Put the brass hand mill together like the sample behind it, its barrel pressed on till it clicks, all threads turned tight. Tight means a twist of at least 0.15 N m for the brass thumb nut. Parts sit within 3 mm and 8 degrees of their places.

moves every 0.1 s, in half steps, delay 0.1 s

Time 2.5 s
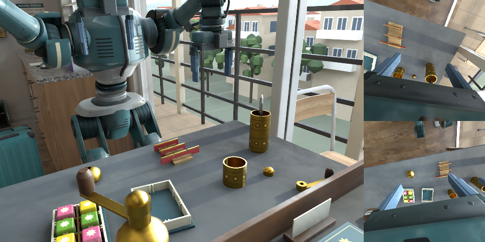C521 R453522430500600501582500557110e380480420 L520545450500600500582500558110e537473521

hold
B501499500
B505495500
B510489501
B516483501
B520478502
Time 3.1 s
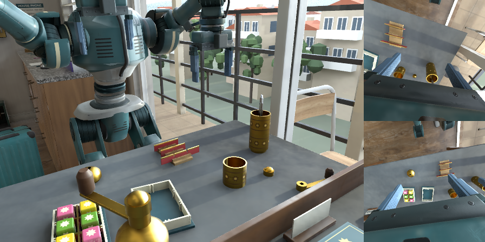C521 R452522426500600500582500558110e379480414 L519545446500600500581500558110e536473516

B524474502
B528470503
B531467502
B533465503
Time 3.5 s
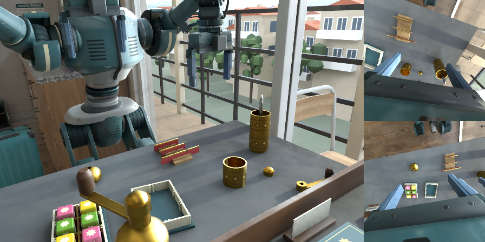C521 R450522411500600500581500558110e376480398 L516545432500600500581500559110e533473500

B535463503
B536462503
B536462503
B535463503
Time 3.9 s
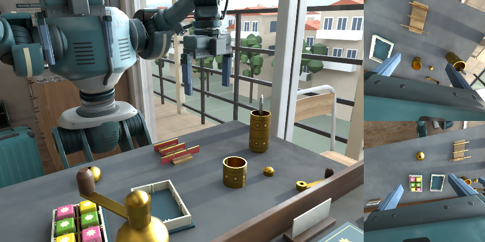C521 R446522391500600501581500559110e373480376 L513545411500600500581500559110e528473480

B533464503
B531466502
B528470502
B525474502
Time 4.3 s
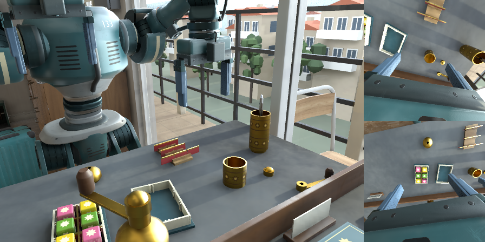C521 R443522371500600501580500559110e370480357 L509545392500600500580500560110e525473462

B521478502
B516483501
B511488501
B506493500
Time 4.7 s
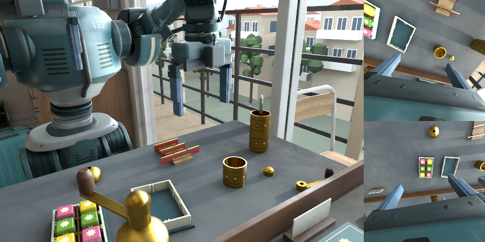C521 R441522359500600501580500560110e368480347 L507545381500600500580499560110e523473452

hold
hold
hold
hold
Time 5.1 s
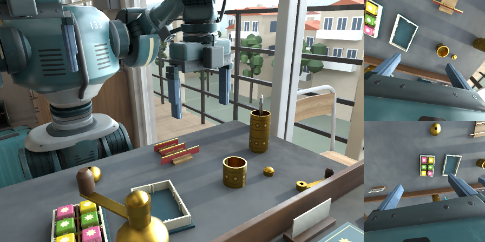C521 R441522358500600501580500560110e368480346 L507545380500600500580500560110e523473451

hold
R507506493500504500500
R516514485500510500500
R532526473500520500500
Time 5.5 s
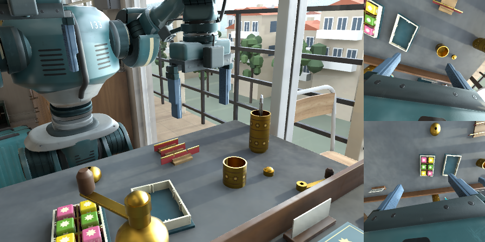C521 R442523357500600500581500558110e369481346 L507545380500600500580500560110e523473451

R546538459500530500482
R558548448499536499500
R562552444499538499500
R560550447499538499500e554512499
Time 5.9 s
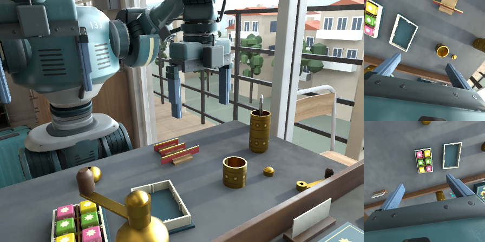C521 R452531349500600500592500539093e379484344 L507545380500600500580500560110e523473451

R554544452499534499500
R539530466499526499500
R523520478500516500500
R512508489
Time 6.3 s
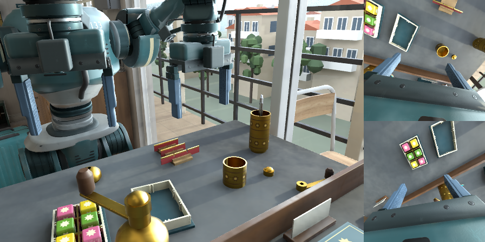C521 R462539340500600500598500518092e387486344 L507545380500600500580500560110e523473451

hold
R501500501499500499500
hold
hold
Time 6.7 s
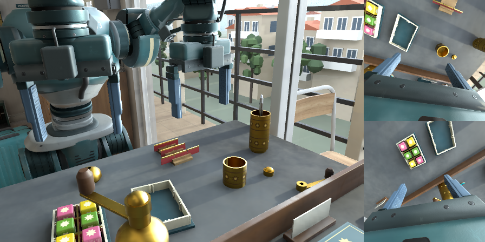C521 R463540339500600500599500517092e387486344 L507545380500600500580500560110e523473451

hold
L501500499
L504500493496502498500
L510500485490504495500
L515498475486508494500
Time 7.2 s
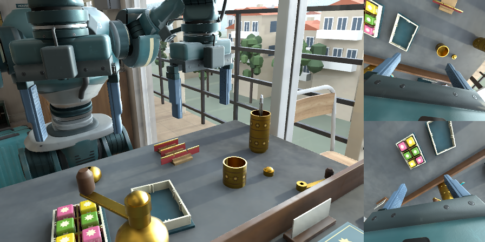C521 R463540339500600500599500517092e387486344 L508545379501600498580500559110e523473452

L519496468480510491500
L522494460475512491500
L527488453469516488500
L528484446466520485500
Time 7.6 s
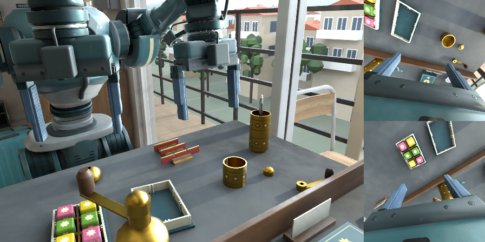C521 R463540339500600500599500517092e387486344 L512544371506598483585504553110e524474453

L530476439464524482500e507498513
L529468434458528479500e507498516
L529456432455532476500e509500519
L522448433453536473500
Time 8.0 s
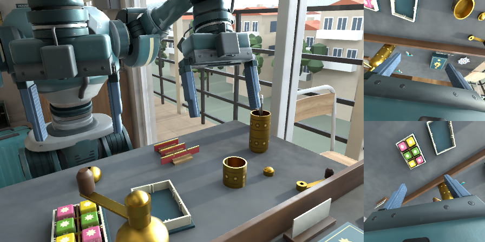C521 R463540339500600500599500517092e387486344 L518538359513588455594504535110e526475456

L513436432450540470500
L503428436447544467500
L492418445447548465500e511506523
L477412455447552462500e511504523
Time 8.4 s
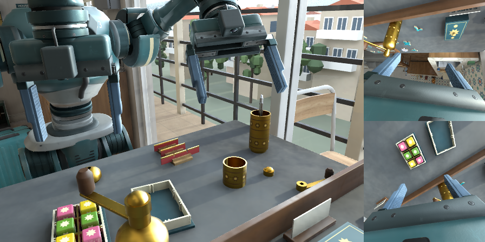C521 R463540339500600500599500517092e387486344 L520525345512563423599490507110e529476460

L461408468446556457500e512506524
L447412484446560455500e515510524
L432420504449564452500
L420426523450568450500
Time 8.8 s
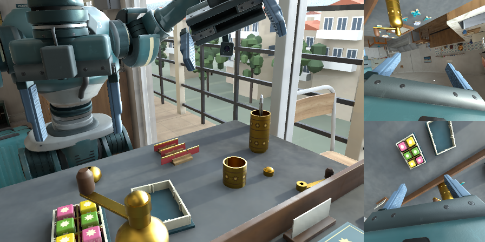C521 R463540339500600500599500517092e387486344 L511506340490529405587457477110e531477465

L411440543451570448500
L406460564452572446500
L408482584456572445500e513518529
L418502600461572444500e513518532
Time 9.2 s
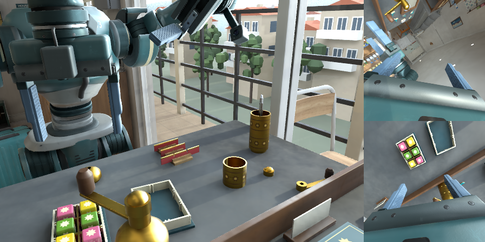C521 R463540339500600500599500517092e387486344 L493496350450509414547419464110e534480471

L437520609465570442500e515518533
L466534609473564443500e513516534
L496546603482554446500e510516537
L521554593489544445500e507514537
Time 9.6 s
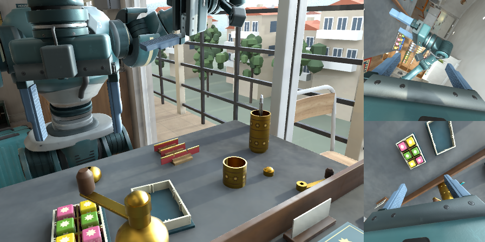C521 R463540339500600500599500517092e387486344 L482500372421520443493403475110e536483479

L540560583495536445500e507514537
L557564578500528445500e507516537
L570566574506522445500e505516537
L583564570509518445500e503516535
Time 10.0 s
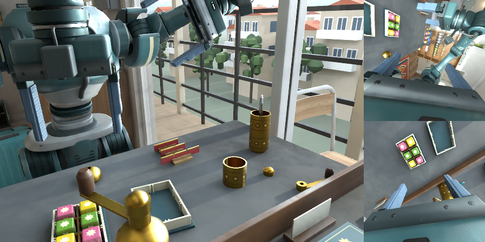C521 R463540339500600500599500517092e387486344 L491513389423550461452414485110e538487487

L590560566513514447500e503516533
L596556566516510450500e503516530
L599550564517506451500e501512530
L600542562518502452500e501514527
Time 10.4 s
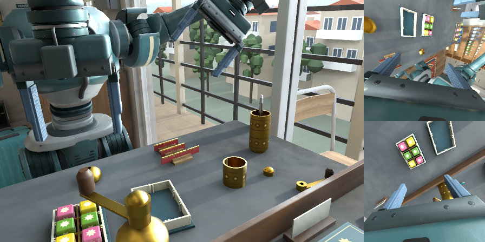C521 R463540339500600500599500517092e387486344 L510525403444578473422439485110e538490494

L597534559520498457500e501514524
L592526559520494460500e501516524
L587518558518492464500
L579512555518492469500
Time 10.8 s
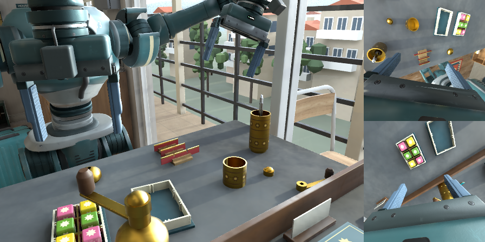C521 R463540339500600500599500517092e387486344 L530532416471594484408468477110e538494499

L571508549518492472500
L561506544515490475500
L553502541513490479500
L541500535512492483500e501512510
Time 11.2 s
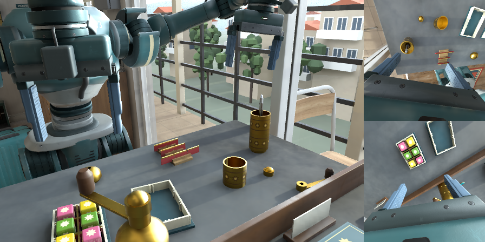C521 R463540339500600500599500517092e387486344 L544534426490599493406489469110e538495503

L533500526509494486500
L524500519507496490500
L515500513504498493500
hold
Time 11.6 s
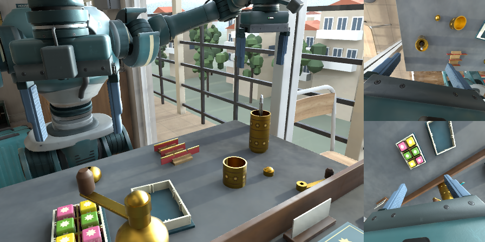C521 R463540339500600500599500517092e387486344 L550534431499600500406499465110e538496504

L501500501
hold
hold
L500508500
L501520499500498500466
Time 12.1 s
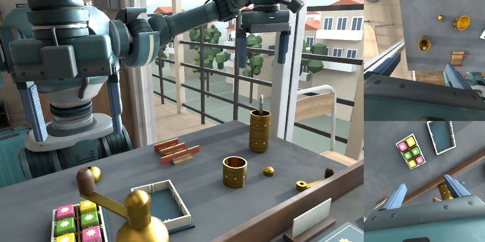C521 R463540339500600500599500517092e387486344 L551534432500600500406500465110e538497504

L503542494
L506558492
L506566492
L504562493
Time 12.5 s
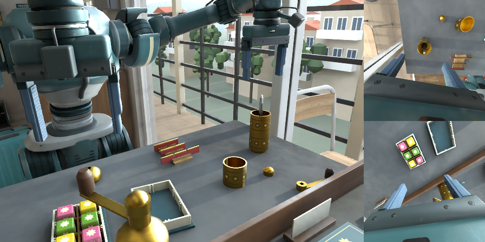C521 R463540339500600500599500517092e387486344 L552545430500600500407500464083e539500504

L502548496
L499530499
L500514500
L500504500
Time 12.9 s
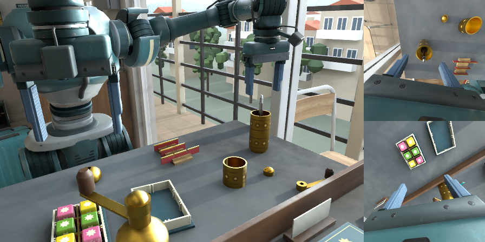C521 R463540339500600500599500517092e387486344 L552552430500600500407500464076e539502504

hold
hold
L499512501
L498530504
L498558504
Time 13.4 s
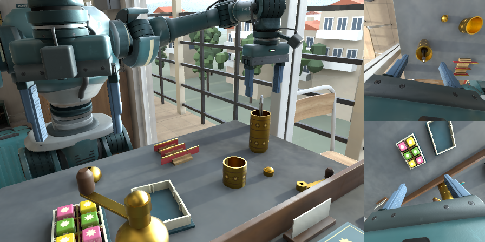C521 R463540339500600500599500517092e387486344 L552555430500600500407500464076e539503504

L498574504
L499576501
L499564501
L500548500
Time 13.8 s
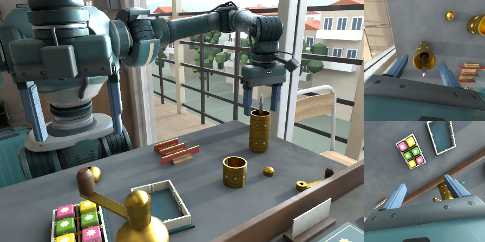C521 R463540339500600500599500517092e387486344 L551569430500600500407500464076e540507504

L501534501
L500520500
L500508500
L500500500
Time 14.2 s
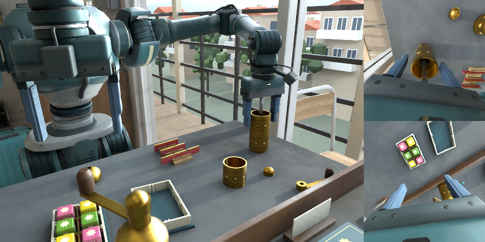C521 R463540339500600500599500517092e387486344 L551574430500600500407500464076e540508504

hold
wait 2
L500500500500500500466
hold
hold
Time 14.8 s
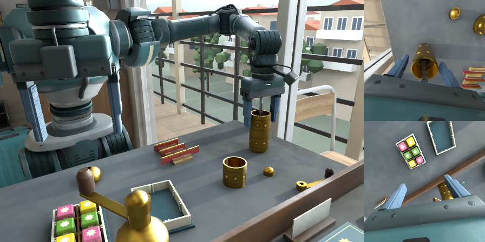C521 R463540339500600500599500517092e387486344 L552574430500600500407500464065e540508504

hold
hold
hold
L500494500
L500482500
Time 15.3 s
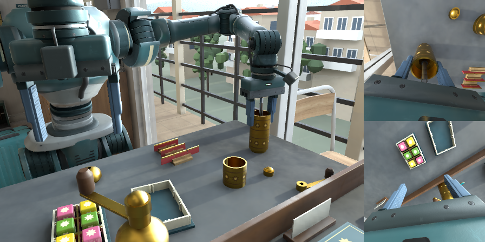C521 R463540339500600500599500517092e387486344 L552574430500600500407500464055e540508504

L495458491500504500500
L484434480500508500500
L469424461500514500500
L454432442500520500500
